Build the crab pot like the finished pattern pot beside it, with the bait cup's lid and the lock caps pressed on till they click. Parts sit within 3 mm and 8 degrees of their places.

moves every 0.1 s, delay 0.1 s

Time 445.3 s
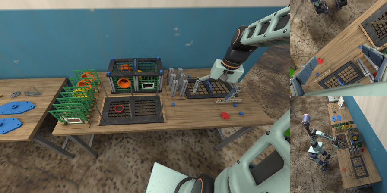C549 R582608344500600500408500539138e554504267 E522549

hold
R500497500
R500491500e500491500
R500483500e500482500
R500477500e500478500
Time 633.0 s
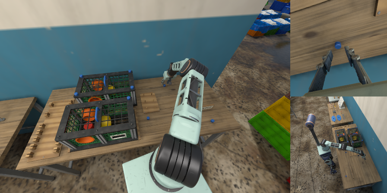C550 R552690453493591540401499485044e555579351 E480550

R499520499
R499520499
R500513500
R500506500
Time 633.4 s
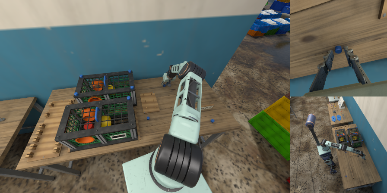C550 R552696453493591540401499485038e554584351 E480550

hold
hold
R500500500500500500471
hold
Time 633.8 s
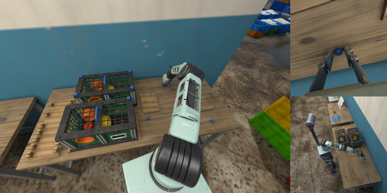C550 R552698453493591540401499485038e554585352 E480550

hold
hold
hold
hold
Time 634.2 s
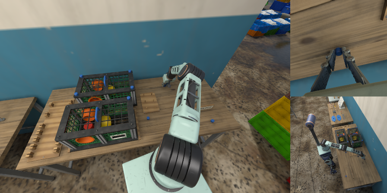C550 R552698453493591540401499485023e554585352 E480550

hold
hold
R500486500
R499469500
R496452498500500500500
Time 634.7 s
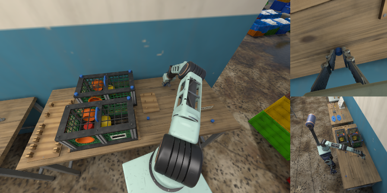C550 R552694453493591541401499485023e554583351 E480550

R492443495
R485440491
R477443487
R468448482
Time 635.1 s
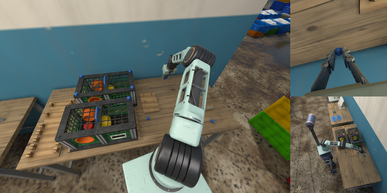C550 R546669450493591541401500485023e553562348 E480550

R461454478e483453482
R455465474
R450473472
R446481470
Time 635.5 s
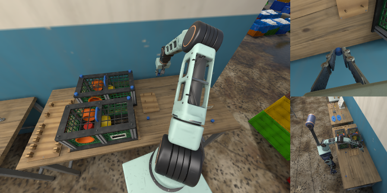C550 R528651440493591541401500484023e545541340 E480550

R445488469
R445493469
R445494470
R445494469
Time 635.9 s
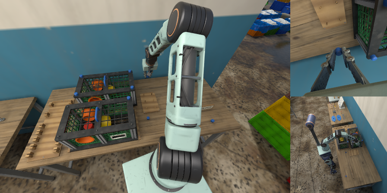C550 R504646427493591541401499484023e529528334 E480550

R445495469
R445495469
R444495469
R445495469
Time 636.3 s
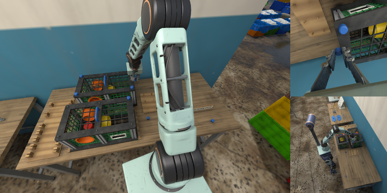C550 R479643414493591540401499484023e511521326 E480550

R445495469e468495482
R444494469e470497482
R444494469e471498481
R444495468e471500482
